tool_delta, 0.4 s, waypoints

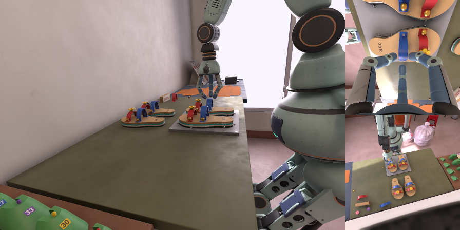R 156 157 771, 1 100 0, -66 1 75, 27, tips 0 -22 147, 20 12 146, -17 9 145. Base. Camera 254, -2 29 96, 100 8 0

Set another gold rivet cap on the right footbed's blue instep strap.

R500500492499500500505t500499500i501500500m496502502 B500500500
